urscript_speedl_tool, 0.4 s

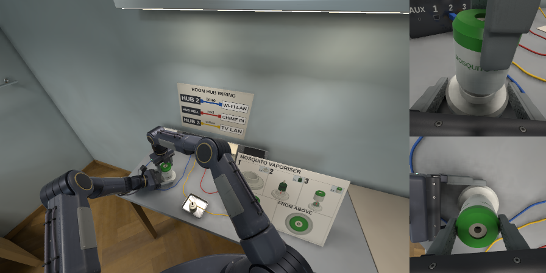R -210 670 519, 0 100 0, 73 0 69, 59. L -212 753 518, 79 37 49, 53 -1 -85, 87. Base. Camera 768, 0 66 75, 100 0 0

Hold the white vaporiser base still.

speedl(in_tool([0.000, 0.001, 0.046, 0.00, 0.00, 0.02]), a=5) # right
rq_move(140) # right
speedl(in_tool([0.000, 0.000, 0.000, 0.00, 0.00, 0.00]), a=5) # left
rq_move(78) # left
set_base([0.000, 0.000, 0.000])
